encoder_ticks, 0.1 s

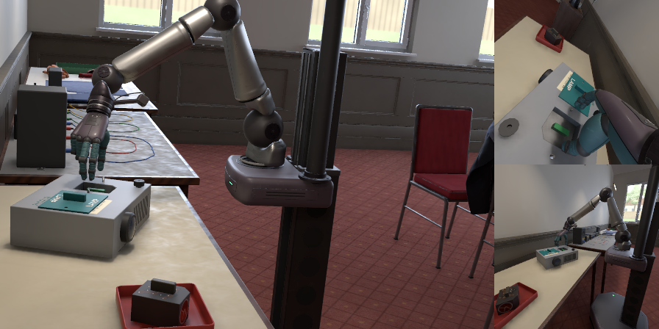R joints -16 27 -3 96 48 47 -91, 520 222 142, 0 0 -100, 28 96 0, 74, tips 15 4 125, 23 92 126, 6 95 125, -10 40 66, -21 39 60. Torso joints 596. Camera 473 1743 539, -20 -95 -23, -98 19 9
1861,2358,2010,3141,2592,2580,1016,74,15,4,125,23,92,126,6,95,125,-10,40,66,-21,39,60,596

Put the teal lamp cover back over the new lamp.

1842,2376,2015,3115,2591,2571,1048,54,15,17,124,24,82,125,6,82,125,-10,40,66,-21,39,60,596
